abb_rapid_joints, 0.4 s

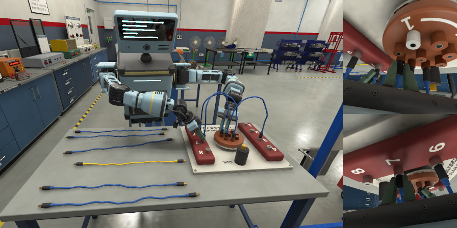R joints 113 -11 -100 66 95 -43 -2, 498 258 99, 13 60 -79, -98 20 0, 14. L joints 120 90 -106 115 103 -46 -27, 464 391 103, 45 -44 -78, 71 71 0, 14. Torso joints 440. Base. Camera 1221 -74 604, -88 19 -44, 20 98 3
T_ROB_R: MoveAbsJ [112.7,-11.5,-100.0,65.8,95.2,-42.8,-2.2], vmax, fine, tool0;
T_ROB_R: g_MoveTo 14.3;
T_ROB_L: MoveAbsJ [120.4,89.9,-106.4,114.9,103.0,-46.1,-27.5], vmax, fine, tool0;
T_ROB_L: g_MoveTo 14.4;
Set_torso [439.9];
Set_base [0.0,0.0,0.0];

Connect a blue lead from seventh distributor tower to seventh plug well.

T_ROB_R: MoveAbsJ [112.8,-11.4,-99.8,65.8,95.3,-43.1,-2.2], vmax, fine, tool0;
T_ROB_R: g_MoveTo 0.1;
T_ROB_L: MoveAbsJ [120.5,89.9,-106.2,115.1,102.8,-46.7,-27.0], vmax, fine, tool0;
T_ROB_L: g_MoveTo 0.0;
Set_base [0.0,-0.1,0.0];
